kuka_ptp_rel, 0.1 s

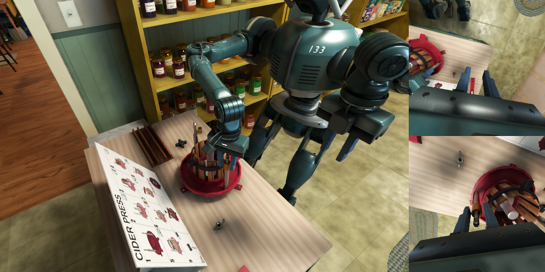R joints 93 4 -96 72 -86 86 -132, 492 37 929, 0 0 -100, 33 -94 -1, 30. L joints 120 59 -97 109 -69 103 41, 401 269 1095, -1 0 -100, 18 98 0, 28. Torso joints 371. Base. Camera 828 327 1438, -49 -57 -66, -74 67 -4

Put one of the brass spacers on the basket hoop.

R: GRIP(40.8)
